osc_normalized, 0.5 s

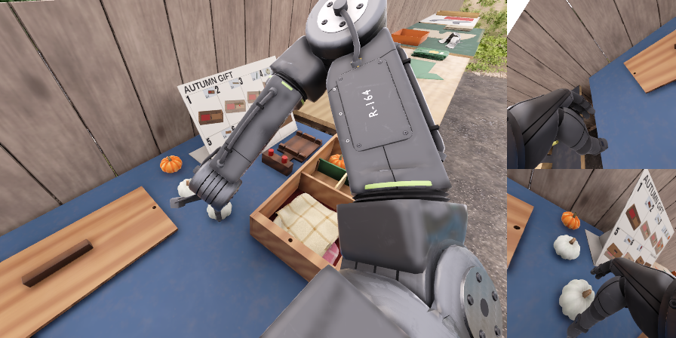R 435 -203 53, 3 -2 -100, 85 -52 4, 81, tips 13 -10 103, 20 89 105, 5 89 106, -8 34 55, -18 32 50. L 283 458 191, 0 0 -100, -92 -40 0, 44, tips 13 -11 105, 17 -67 105, 3 -68 105, -11 -68 102, -24 -70 92. Base. Head -40 43. Camera 115 -52 488, 56 -47 -68, -64 -76 0

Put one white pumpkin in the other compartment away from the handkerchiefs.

[0.000, 0.001, -0.123, 0.000, 0.000, 0.000, -1.00, 0.000, 0.000, 0.000, 0.000, 0.000, 0.000, 0.000, 0.000, 0.000, 0.000, 0.000, 0.000, 0.000, 0.000, 0.000, 0.000, 0.000, 0.000, 0.000, 0.000, 0.000, -0.11, 0.000, 0.000, 0.000, 0.000, 0.000, 0.000, 0.000, 0.000, 0.000, 0.000, 0.000, 0.000, 0.000, 0.000, 0.000, 0.000, 0.000, 0.000, 0.000, 0.000]
